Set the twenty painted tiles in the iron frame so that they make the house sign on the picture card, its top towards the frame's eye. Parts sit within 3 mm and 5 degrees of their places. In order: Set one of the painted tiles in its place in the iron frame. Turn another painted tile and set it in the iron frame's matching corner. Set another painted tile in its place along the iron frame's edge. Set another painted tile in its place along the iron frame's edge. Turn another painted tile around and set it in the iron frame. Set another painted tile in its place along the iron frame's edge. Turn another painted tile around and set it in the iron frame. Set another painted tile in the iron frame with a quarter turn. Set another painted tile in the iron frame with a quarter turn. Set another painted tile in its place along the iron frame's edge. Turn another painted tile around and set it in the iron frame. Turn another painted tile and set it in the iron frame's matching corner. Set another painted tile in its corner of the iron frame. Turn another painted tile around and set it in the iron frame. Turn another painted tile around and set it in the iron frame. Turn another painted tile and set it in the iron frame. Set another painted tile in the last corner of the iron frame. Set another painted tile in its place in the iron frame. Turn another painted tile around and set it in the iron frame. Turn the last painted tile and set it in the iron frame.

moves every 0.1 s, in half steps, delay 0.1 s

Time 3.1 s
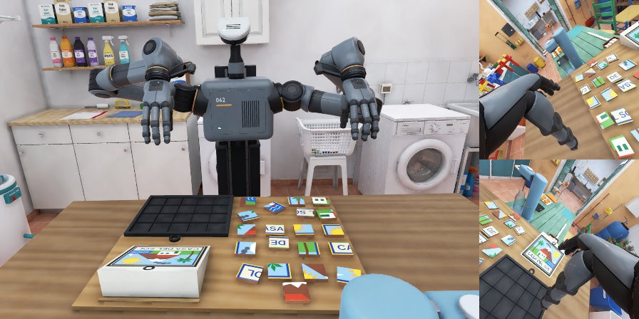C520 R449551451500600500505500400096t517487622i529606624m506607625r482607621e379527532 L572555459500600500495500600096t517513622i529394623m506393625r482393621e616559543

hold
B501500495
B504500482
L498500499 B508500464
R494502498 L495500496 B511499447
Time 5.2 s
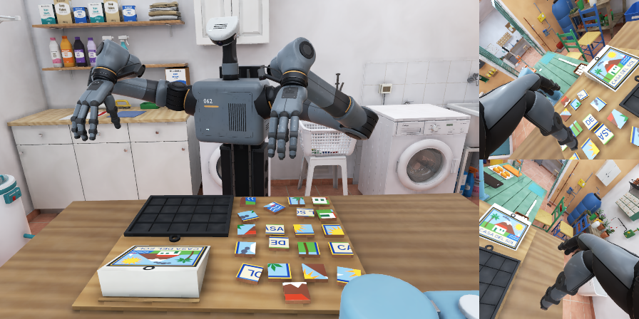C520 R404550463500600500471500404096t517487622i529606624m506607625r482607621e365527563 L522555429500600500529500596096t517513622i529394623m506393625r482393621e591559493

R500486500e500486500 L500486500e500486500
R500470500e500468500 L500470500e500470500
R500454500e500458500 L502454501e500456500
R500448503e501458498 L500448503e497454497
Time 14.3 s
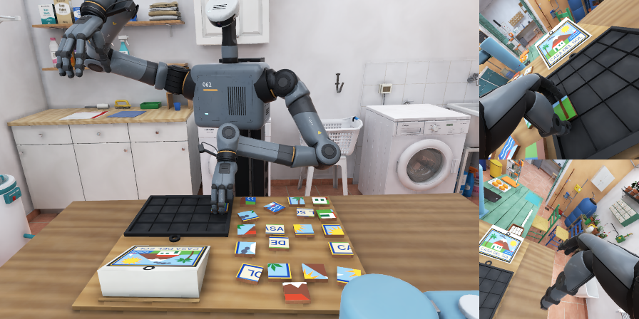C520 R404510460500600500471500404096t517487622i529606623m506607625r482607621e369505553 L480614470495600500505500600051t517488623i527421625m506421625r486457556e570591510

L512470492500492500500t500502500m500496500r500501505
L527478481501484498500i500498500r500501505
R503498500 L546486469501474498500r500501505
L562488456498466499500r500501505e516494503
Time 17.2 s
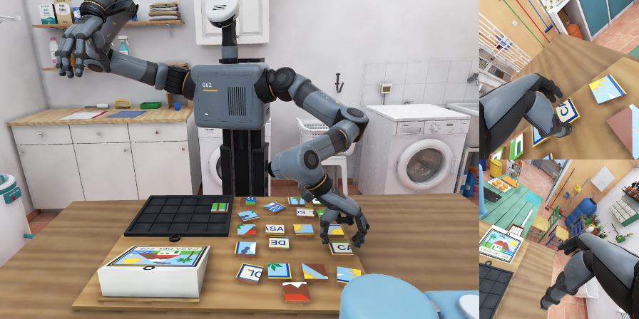C520 R404510460500600500471500404096t517487622i529606623m506607625r482607621e369505553 L557612415500600500400500506057t517490623i527417625m506417625r487459566e584560492

L500526500498500499500t500497500
L500522500t500499500
L500514500t500495500i500504500m500505500
Lt500495500
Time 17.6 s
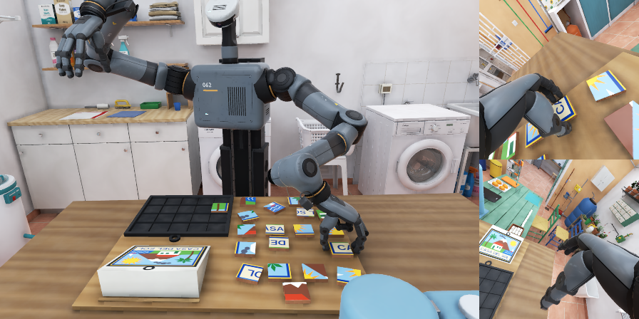C520 R404510460500600500471500404096t517487622i529606623m506607625r482607621e369505553 L557617415500600499400501506054t516488623i527418625m506418624r487459566e583562492

L500504500i500504500m500505500
L500504500t500496500i500505500m500504500
L500494500t501498500i500501500m500501500
L500478500t501494499i500502499m500502499r500500498
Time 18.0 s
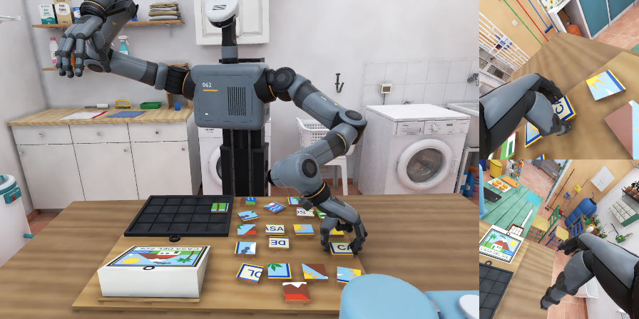C520 R404510460500600500471500404096t517487622i529606623m506607625r482607621e369505553 L557617415500600499400500506048t517486624i526422625m506422625r487459566e583562492

L492464503500508500500t501492499m500503499r500500497
L478458507500520500500t500491499i500504499m500505499
L460466512500536500500t500493500i500504500r500500497e516478503
L440478517500550500500r500500497
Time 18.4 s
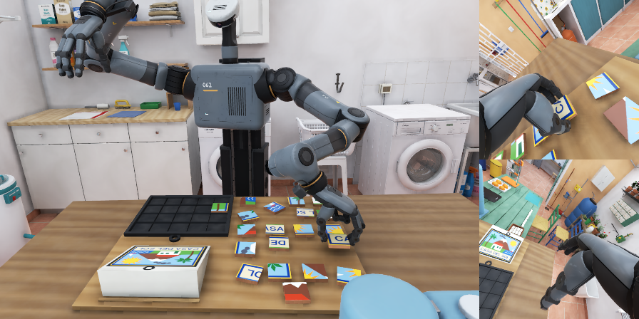C520 R404510460500600500471500404096t517487622i529606623m506607625r482607621e369505553 L552609417500600499402501521046t517485623i526422624m506422624r487459563e586559493

L425488525502568501500
L414492534503582503500t500492499r500500497
L411492541502588501500
L411492547502590501500e529470518
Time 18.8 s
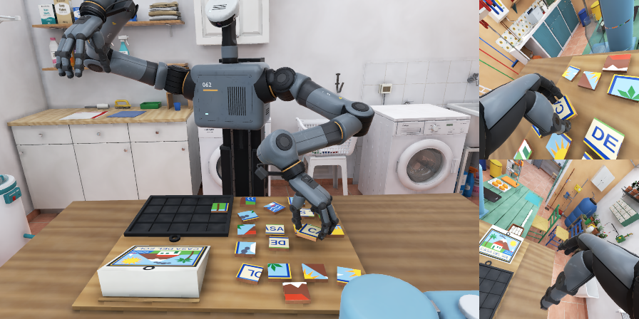C520 R404510460500600500471500404096t517487622i529606623m506607625r482607621e369505553 L535607424500600500429500571046t517485624i526422625m506422624r487459559e591555496

R502500501 L414494552503590503500r500499498
L416494554503590503500
L417496558503590503500
L420498563502588501500r500499499
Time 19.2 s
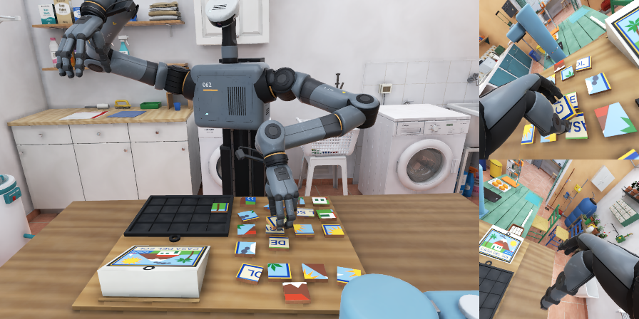C520 R404510460500600500471500404096t517487622i529606623m506607625r482607621e369505553 L514606437500600502498498600046t516485623i526422625m506422624r487458558e596550500

L424500569502588501500
L425500573503590500500e510472504
R499500502 L428500575503590500500e503476497
L430500580503590500500
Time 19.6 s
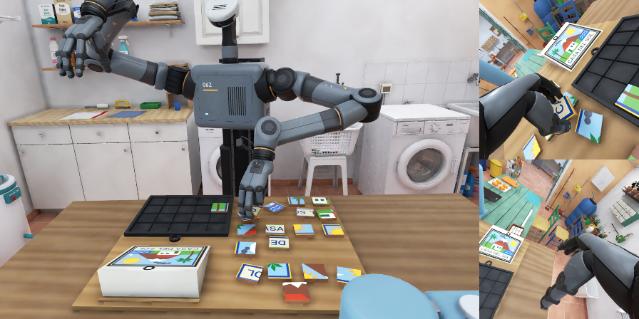C520 R404510460500600500471500404096t517487622i529606623m506607625r482607621e369505553 L500606452503600503554496584046t516485623i526422625m506422624r486458557e598546501

L435502586503590500500
L436504591503590500500
L442506587503584500500
L450506581503574500500
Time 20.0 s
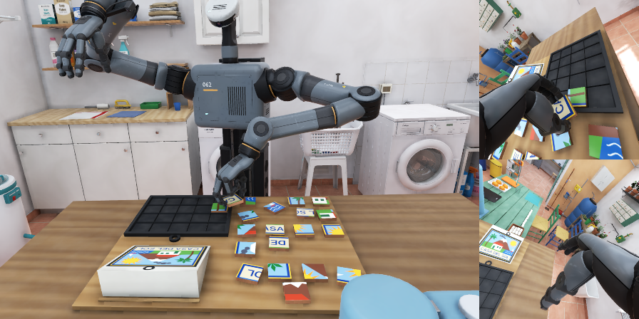C520 R404510460500600500471500404096t517487622i529606623m506607625r482607621e369505553 L487607471505600501594494533046t516485623i526422625m506422624r486458557e594545497

L462506568503558500500
L472508553501544498500
L484510534501530498500
L493512520503516500500
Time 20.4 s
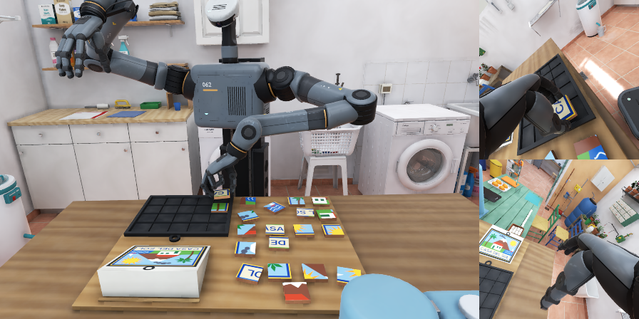C520 R404510460500600500471500404096t517487622i529606623m506607625r482607621e369505553 L480609483507600500600493497046t516485623i526422625m506422624r486458557e590547492

L496508507502506501500
L497504503500502500500
hold
hold
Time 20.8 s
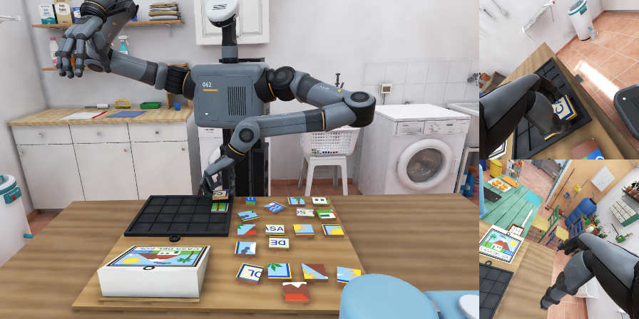C520 R404510460500600500471500404096t517487622i529606623m506607625r482607621e369505553 L480610484507600500600493495046t516485623i526422625m506422624r486458557e589548492

hold
L505502507
L506504511500502497500
L505508510
L502512504
